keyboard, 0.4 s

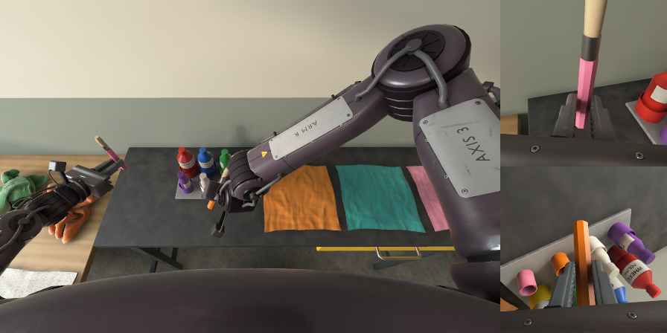R -97 599 283, -35 83 42, -90 -42 8, 18. L -419 574 380, 32 34 88, 94 0 -34, 15. Base. Head 0 57. Camera 1568, 0 84 54, 100 0 0

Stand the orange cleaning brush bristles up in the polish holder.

R> d5 r7 w10 i10 q10 l6 x5 L> x6
